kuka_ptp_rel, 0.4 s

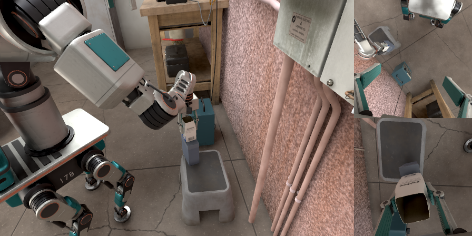R joints 41 35 -42 85 70 -97 1, 547 -329 441, 0 0 -100, -86 50 0, 61. L joints 141 3 -96 90 -91 105 -129, 492 -56 985, 0 0 -100, 0 100 0, 144. Torso joints 150. Camera -75 -892 1129, 56 58 -59, 67 -74 -9

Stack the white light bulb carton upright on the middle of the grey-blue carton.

R: PTP_REL {A1 -0.09, A2 -0.57, A3 -0.19, A4 -1.50, A5 -0.95, A6 1.42, A7 -1.14}
R: GRIP(58.7)
L: PTP_REL {A1 -0.01, A2 -0.04, A3 -0.03, A4 -0.08, A5 0.00, A6 0.01, A7 -0.05}
